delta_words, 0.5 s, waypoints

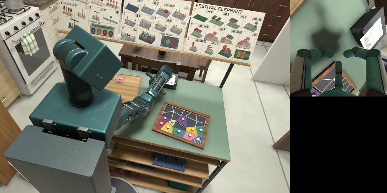R 162 885 942, 24 88 40, 95 -30 9, 29, tips 0 -23 136, 20 11 136, -19 11 136. Base. Camera 965, 5 71 70, 100 -8 0

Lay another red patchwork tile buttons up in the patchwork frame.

R left 203 down 11 near 40 tipnear 11 cw 26 tipleft 23 open 1t500501500i500501500m500500500 B500500500
